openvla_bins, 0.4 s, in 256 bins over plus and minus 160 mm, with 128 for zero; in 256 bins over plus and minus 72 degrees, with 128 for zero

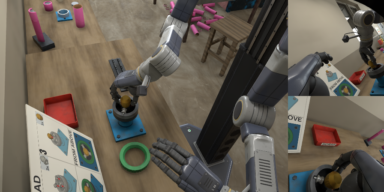R -66 14 811, -7 66 74, -93 -31 19, 42, tips 15 18 124, 24 75 125, 6 75 125, -10 41 66, -21 39 59. L 72 170 597, -57 0 82, 53 76 37, 96, tips 15 26 114, 21 -121 115, 4 -121 116, -13 -121 112, -29 -118 92. Base. Camera 761, 6 -66 -75

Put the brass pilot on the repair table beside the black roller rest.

128 128 127 125 149 152 112 128 128 128 128 128 128 128 128 128 128 128 128 128 128 128 128 128 128 128 128 128 255 128 128 128 128 128 128 128 128 128 128 128 128 128 128 128 128 128 128
